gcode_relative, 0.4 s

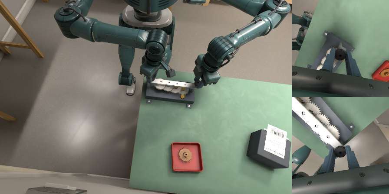R 443 26 120, 1 0 -100, 82 -57 1, 27. L 456 225 121, 0 0 -100, 97 24 0, 26. Base. Camera 820 -14 735, -42 3 -91, -3 100 5

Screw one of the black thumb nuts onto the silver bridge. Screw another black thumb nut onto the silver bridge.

T1 G91 G1 X-0.9 Y-1.5 Z-7.1 A0.0 B0.0 C0.0 S23.0
T2 G91 G1 X0.8 Y-2.5 Z-7.6 A0.0 B0.0 C0.0 S22.3
